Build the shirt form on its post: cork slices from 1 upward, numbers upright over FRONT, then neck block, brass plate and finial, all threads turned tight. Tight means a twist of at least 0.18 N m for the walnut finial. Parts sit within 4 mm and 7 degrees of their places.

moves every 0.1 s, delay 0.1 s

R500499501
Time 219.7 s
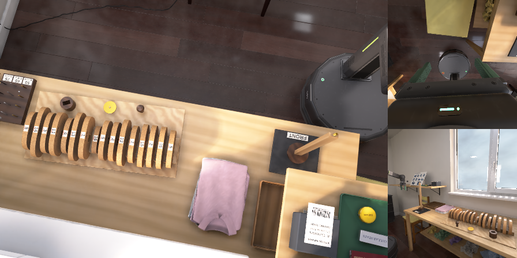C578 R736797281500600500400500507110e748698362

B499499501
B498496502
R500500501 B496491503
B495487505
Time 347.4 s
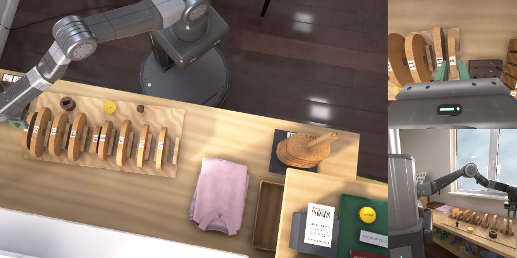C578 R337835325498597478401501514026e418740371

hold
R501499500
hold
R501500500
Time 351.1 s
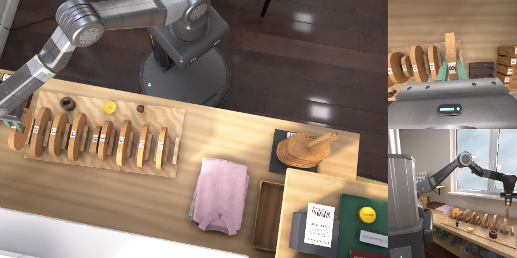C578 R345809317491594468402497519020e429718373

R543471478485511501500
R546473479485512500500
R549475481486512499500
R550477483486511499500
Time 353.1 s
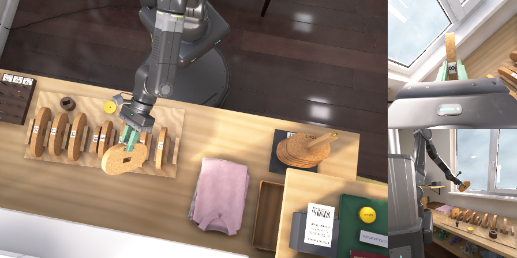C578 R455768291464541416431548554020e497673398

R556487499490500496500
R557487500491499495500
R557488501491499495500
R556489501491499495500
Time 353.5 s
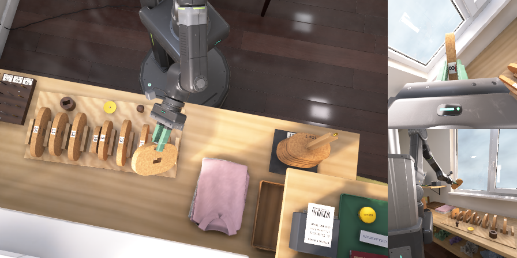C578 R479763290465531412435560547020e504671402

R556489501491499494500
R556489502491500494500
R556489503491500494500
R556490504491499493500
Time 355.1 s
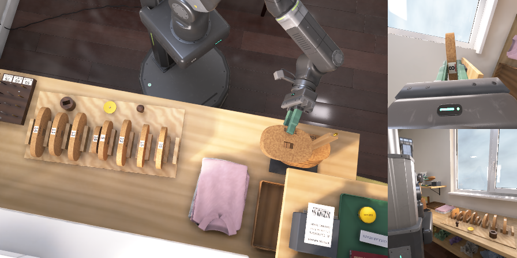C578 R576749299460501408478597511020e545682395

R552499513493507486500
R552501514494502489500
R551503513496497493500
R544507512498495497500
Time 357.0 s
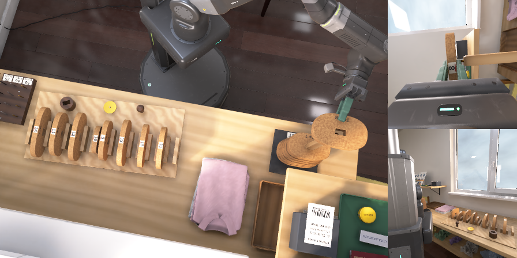C578 R614755309458501409501600501020e570698395

R498504501
R498510501
R498513500499500501500
R499513500
R499512500500500500500
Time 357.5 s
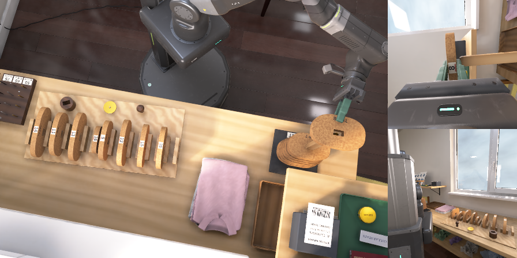C578 R614758309458500409500600500020e571700394

R498511501
R498515501
R499523500
R499536500
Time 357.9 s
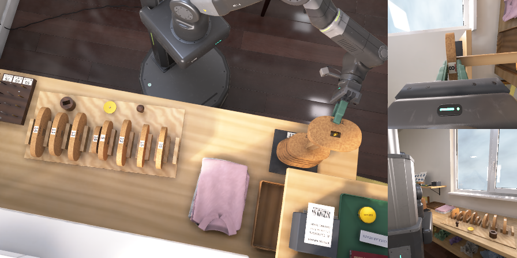C578 R614765309458500409500600500020e574702393

R498546500
R498552500
R499553501
R499554501
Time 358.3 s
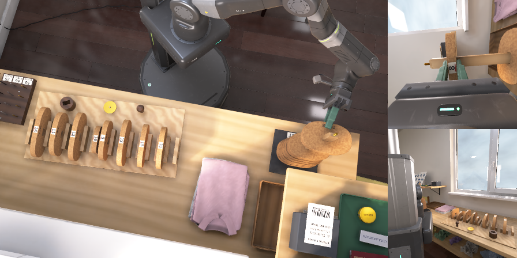C578 R614784309458500409500600500020e582713389

R499552501
R498544500
R498535500
R498524500
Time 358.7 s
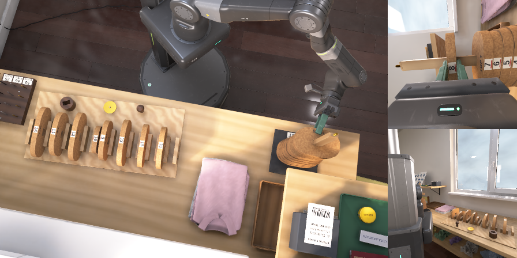C578 R614806309458500409500600500020e590728386

R499514501500500500510
R499506501500500500506
hold
hold
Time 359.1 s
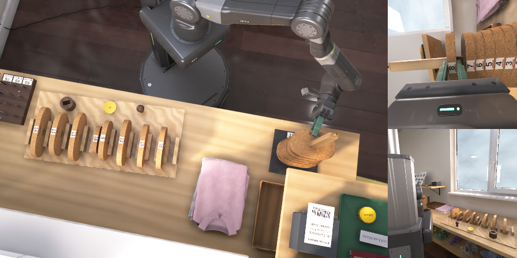C578 R614813309458500409500600500020e592734384

hold
R499498500
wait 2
R499500502
R500501504
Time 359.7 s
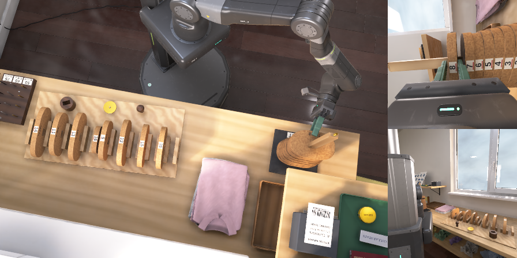C578 R614814309458500409500600500026e592734385

R502501508
R504500511
R506500516
R506499519500499500500
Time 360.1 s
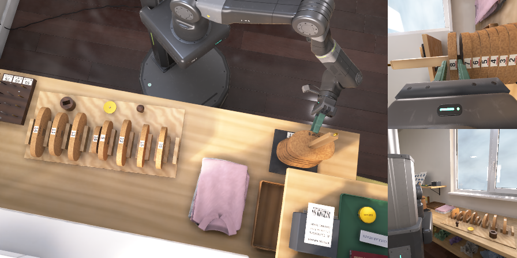C578 R616814313458500409500600500026e593734386

R498496524501498503500
R486493526503497507500
R471492519505496510500
R460491509506496511500
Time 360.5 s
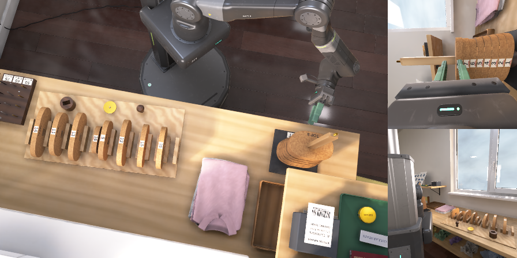C578 R614813323462500408492600503026e594730392

R460493501507494512500
R466496498509492513500
R468497496510491513500
R466498495511491513500
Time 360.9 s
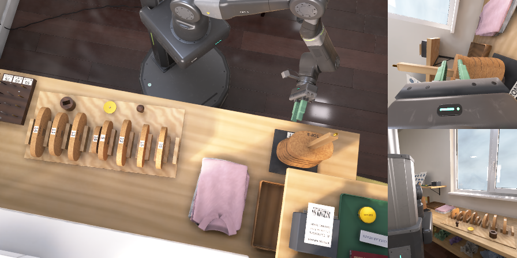C578 R598810324471505404473595513026e588719392

R463499493511491512500
R463500493512491511500
R461501491513491511500
R458502490513492511500
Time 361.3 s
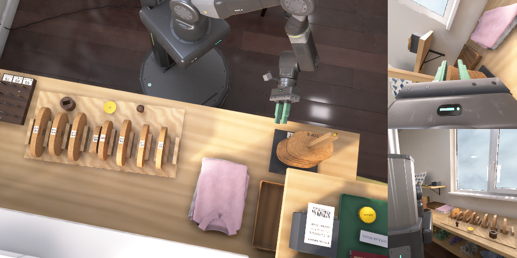C578 R583810320483517403454586523026e578709389

R455503490514492510500
R454503489515492510500
R451504488515493509500
R448506488515494508500
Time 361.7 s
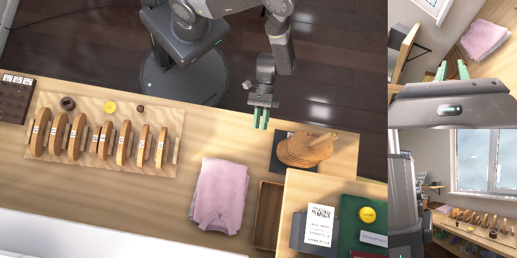C578 R563812315491536407438571533026e564699383

R447507488515494507500
R446507488515494506500
R446507489515495505500
R446508490514495505500
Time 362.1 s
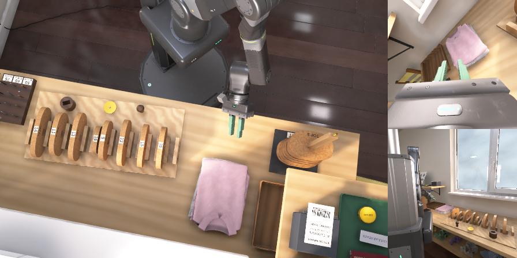C578 R540815310495555417428556541026e545691376

R446508491514495504500
R446508491513495504500
R446508492512494504500
R446509494512494504500
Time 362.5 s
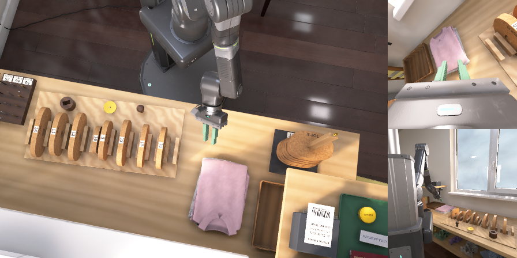C578 R517819305497570429421542545026e525687371

R446509495512494503500
R446508496512493503500
R446509498512493504500
R445509500512493504500
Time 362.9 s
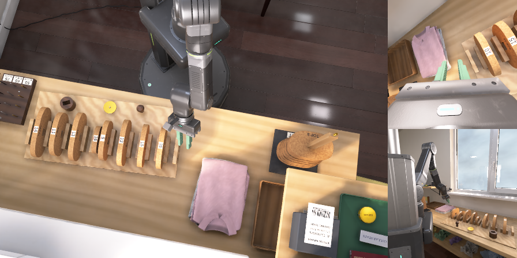C578 R494823303500582443415530543026e508687367

R444509502512492503500
R444508504511492503500
R445507505511491503500
R446507506512491504500
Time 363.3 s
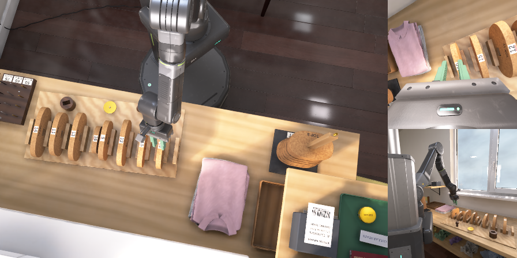C578 R470827303503591459409519536026e492689364

R445506508512491504500
R446506509512491504500
R446505511513491503500
R446504512513491503500
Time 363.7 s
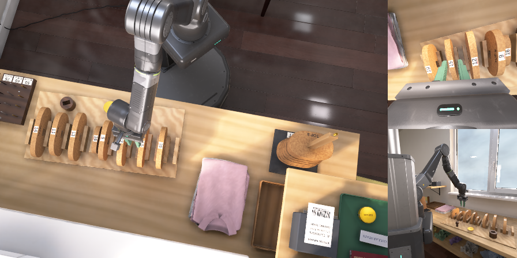C578 R446830306503597476404509525026e478694361

R446504514514491503500
R448505515514492503500
R453506514510495503500
R462507511506499502500
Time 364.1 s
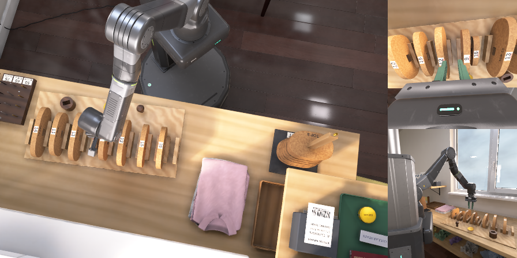C578 R422832312501600496401502513026e466702358

R478510507
R493511503
R500507501
hold
